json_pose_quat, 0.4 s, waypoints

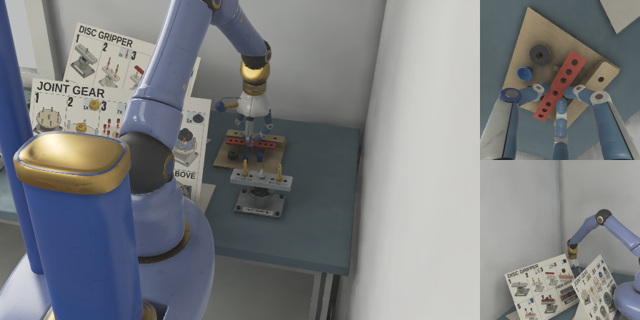R 562 -105 38, 0 1 -100, 100 0 0, 21, tips 0 -26 146, 12 9 144, -10 9 144. Base. Camera -718 -334 860, 81 16 -56, 21 -98 2
{"arm": {"position": [0.562, -0.105, 0.038], "rotation": [0.003, -0.708, -0.706, -0.002], "gripper": 0.021, "thumb": [0.000, -0.026, 0.146], "index": [0.012, 0.009, 0.144], "middle": [-0.010, 0.009, 0.144]}, "base": [0.000, 0.000, 0.000]}

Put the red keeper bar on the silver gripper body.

{"arm": {"position": [0.536, -0.129, 0.146], "rotation": [0.002, -0.705, -0.709, -0.003], "gripper": 0.006, "thumb": [0.000, -0.017, 0.143], "index": [0.008, 0.004, 0.142], "middle": [-0.006, 0.003, 0.142]}}
